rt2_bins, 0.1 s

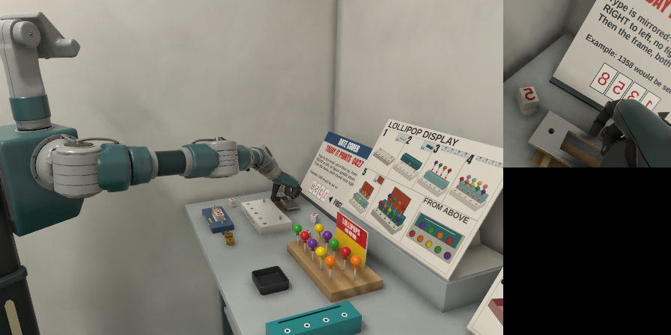R 794 -164 813, 8 10 -99, 84 -54 1, 26, tips 18 19 107, 17 75 108, 6 45 63, -10 43 56, -22 42 51. Base. Camera -280 -936 1377, 72 62 -31, 65 -76 -4

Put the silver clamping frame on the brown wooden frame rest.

0 128 128 128 128 128 128 178 128 127 128 128 129 128 128 128 128 128 128 128 128 128 128 128 128 128
